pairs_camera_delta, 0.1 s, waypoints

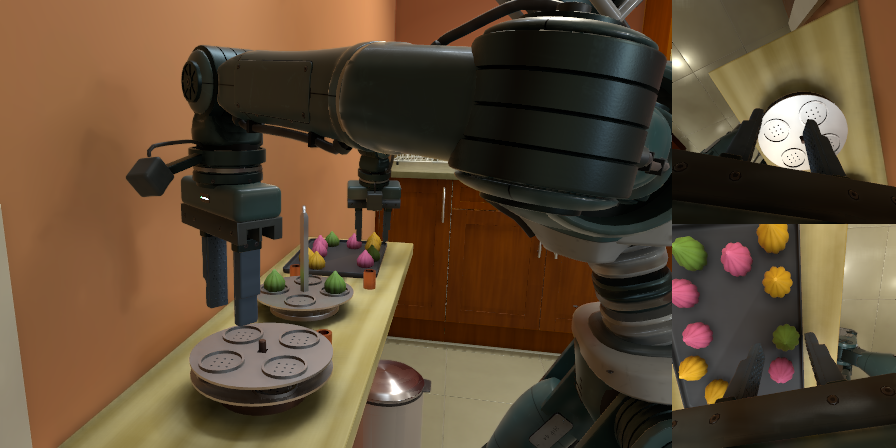R 80 25 1143, -1 91 41, 100 1 -1, 46. L -103 77 511, -2 98 22, -65 -18 74, 46. Base. Camera 1188, 1 -98 -21

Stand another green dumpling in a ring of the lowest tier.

R: position x=+0 y=+15 z=+3 rotation rx=-0.2 ry=-0.5 rz=+0.1 | L: position x=+1 y=+0 z=+0 | base forward=+0 left=+0 turn_left=+0.0
